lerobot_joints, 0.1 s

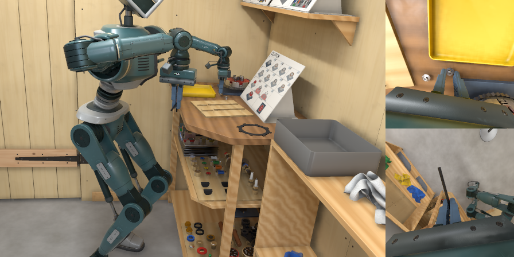R joints 129 73 -113 112 -75 100 -60, 382 -356 1027, 0 0 -100, -99 -13 0, 4. L joints 69 94 -77 107 -91 82 29, 345 490 873, 0 0 -100, -26 96 0, 19. Torso joints 343. Base. Camera 758 -1472 1388, -25 90 -35, 95 30 7
{"right_j1.pos": 129.4, "right_j2.pos": 73.4, "right_j3.pos": -113.3, "right_j4.pos": 112.1, "right_j5.pos": -74.6, "right_j6.pos": 99.8, "right_j7.pos": -59.8, "right_grip.pos": 4, "left_j1.pos": 69.2, "left_j2.pos": 93.5, "left_j3.pos": -77.0, "left_j4.pos": 106.8, "left_j5.pos": -91.1, "left_j6.pos": 82.3, "left_j7.pos": 28.7, "left_grip.pos": 17, "t1.pos": 343.1, "forward.pos": 0.0, "left.pos": 0.0, "turn_left.pos": 0.0}

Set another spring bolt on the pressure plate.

{"right_j1.pos": 129.5, "right_j2.pos": 73.4, "right_j3.pos": -113.3, "right_j4.pos": 112.2, "right_j5.pos": -74.6, "right_j6.pos": 99.8, "right_j7.pos": -59.8, "right_grip.pos": 0, "left_j1.pos": 68.5, "left_j2.pos": 93.4, "left_j3.pos": -77.6, "left_j4.pos": 106.7, "left_j5.pos": -91.5, "left_j6.pos": 81.0, "left_j7.pos": 28.7, "left_grip.pos": 17, "t1.pos": 343.1, "forward.pos": -0.1, "left.pos": 0.0, "turn_left.pos": 0.0}
